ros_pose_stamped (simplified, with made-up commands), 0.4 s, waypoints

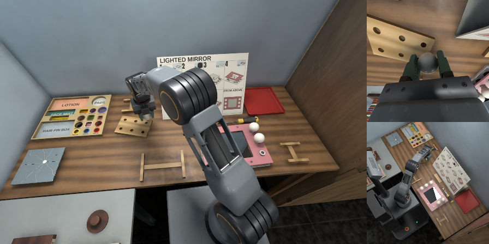R 522 264 860, 0 0 -100, 21 -98 0, 40. Base. Head -7 53. Camera 14 158 1454, 60 -8 -80, -13 -99 0
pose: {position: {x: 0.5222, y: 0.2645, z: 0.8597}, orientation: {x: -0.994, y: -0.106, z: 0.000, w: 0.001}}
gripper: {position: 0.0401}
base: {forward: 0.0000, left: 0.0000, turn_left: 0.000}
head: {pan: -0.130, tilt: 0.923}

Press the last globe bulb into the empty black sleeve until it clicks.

pose: {position: {x: 0.4808, y: 0.1792, z: 0.9197}, orientation: {x: -0.994, y: -0.110, z: 0.005, w: 0.002}}
gripper: {position: 0.0333}
